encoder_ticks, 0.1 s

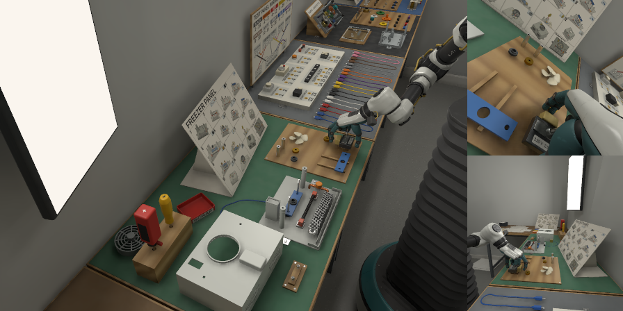R joints -37 32 126 -11 -79 84, 237 -407 30, 0 1 -100, 50 -87 -1, 78, tips 15 0 124, 24 93 125, 6 93 125, -10 40 66, -22 40 60. Torso joints 448. Base. Camera 1183 322 927, -41 -65 -64, -83 55 -3
1629,2417,3483,1921,1146,3004,78,15,0,124,24,93,125,6,93,125,-10,40,66,-22,40,60,448,0,0,2048

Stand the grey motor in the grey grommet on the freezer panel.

1626,2421,3484,1923,1146,3007,78,15,0,124,24,93,125,6,93,125,-10,40,67,-21,40,60,448,0,0,2048
